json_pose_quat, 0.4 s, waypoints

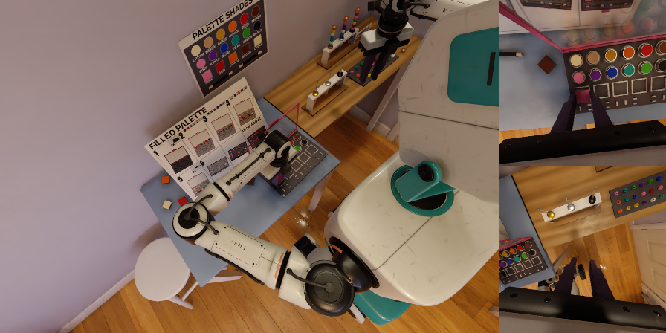R 400 -340 231, 0 0 -100, -41 -91 0, 30. L 375 88 45, 0 0 -100, 10 -100 0, 31. Base. Camera 115 289 857, 41 -16 -90, -60 -79 -13
{"right": {"position": [0.400, -0.340, 0.231], "rotation": [0.002, -0.977, 0.212, 0.001], "gripper": 0.030}, "left": {"position": [0.375, 0.088, 0.045], "rotation": [0.001, 0.999, 0.049, 0.002], "gripper": 0.031}, "base": [0.000, 0.000, 0.000]}

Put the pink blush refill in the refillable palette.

{"right": {"position": [0.400, -0.339, 0.231], "rotation": [-0.001, -0.977, 0.213, -0.002]}, "left": {"position": [0.375, 0.087, 0.035], "gripper": 0.027}, "base": [0.000, 0.000, 0.001]}
